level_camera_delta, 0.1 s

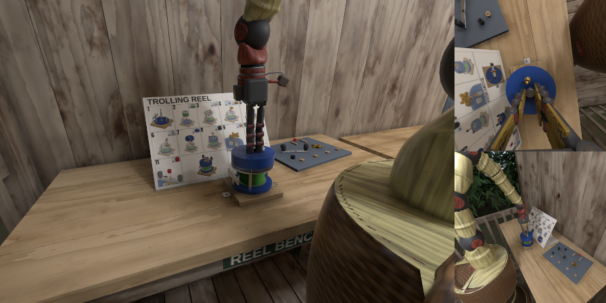R 69 209 562, 4 100 2, 19 2 -98, 20. Camera 361, -1 38 93, 100 1 0

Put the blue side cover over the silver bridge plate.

R501502501500500499490
